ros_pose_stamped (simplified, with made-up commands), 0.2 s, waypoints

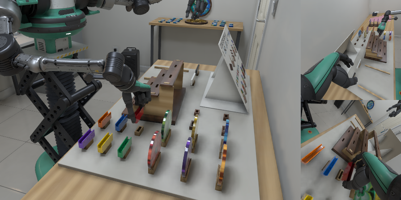R 560 -199 86, 21 3 -98, -18 98 -1, 43, tips 15 7 125, 15 86 125, 6 44 64, -10 41 57, -21 41 52. L 501 429 315, -22 -31 -92, -82 57 0, 40, tips 15 -19 125, 23 -74 125, 6 -74 125, -10 -40 66, -22 -39 59. Base. Camera 929 -804 501, -42 78 -46, 88 47 1
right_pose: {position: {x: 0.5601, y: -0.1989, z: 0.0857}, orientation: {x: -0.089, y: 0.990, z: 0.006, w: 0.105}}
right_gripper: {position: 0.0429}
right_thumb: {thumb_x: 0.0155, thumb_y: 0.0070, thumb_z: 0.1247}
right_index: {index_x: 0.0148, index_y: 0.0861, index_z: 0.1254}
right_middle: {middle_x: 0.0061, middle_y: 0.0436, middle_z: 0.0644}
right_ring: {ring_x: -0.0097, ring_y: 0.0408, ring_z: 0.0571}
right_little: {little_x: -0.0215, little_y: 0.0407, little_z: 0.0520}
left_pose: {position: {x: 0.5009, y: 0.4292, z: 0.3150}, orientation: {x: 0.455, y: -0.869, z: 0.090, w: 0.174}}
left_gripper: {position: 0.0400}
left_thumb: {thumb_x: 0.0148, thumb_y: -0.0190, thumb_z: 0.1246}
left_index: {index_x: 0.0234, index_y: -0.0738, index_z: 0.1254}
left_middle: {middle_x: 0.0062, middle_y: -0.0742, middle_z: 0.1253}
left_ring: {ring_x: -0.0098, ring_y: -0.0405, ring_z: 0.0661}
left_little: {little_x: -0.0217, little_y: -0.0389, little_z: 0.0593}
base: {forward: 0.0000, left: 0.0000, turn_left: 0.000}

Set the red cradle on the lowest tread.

right_pose: {position: {x: 0.5269, y: -0.1725, z: 0.1153}, orientation: {x: -0.093, y: 0.990, z: 0.007, w: 0.105}}
right_gripper: {position: 0.0284}
right_thumb: {thumb_x: 0.0161, thumb_y: 0.0271, thumb_z: 0.1235}
right_index: {index_x: 0.0169, index_y: 0.0655, index_z: 0.1236}
right_middle: {middle_x: 0.0061, middle_y: 0.0446, middle_z: 0.0624}
right_ring: {ring_x: -0.0107, ring_y: 0.0418, ring_z: 0.0561}
right_little: {little_x: -0.0213, little_y: 0.0411, little_z: 0.0511}
left_pose: {position: {x: 0.5007, y: 0.4292, z: 0.3150}, orientation: {x: 0.455, y: -0.869, z: 0.090, w: 0.174}}
left_gripper: {position: 0.0402}
left_thumb: {thumb_x: 0.0147, thumb_y: -0.0188, thumb_z: 0.1246}
left_ring: {ring_x: -0.0098, ring_y: -0.0406, ring_z: 0.0657}
left_little: {little_x: -0.0215, little_y: -0.0389, little_z: 0.0593}
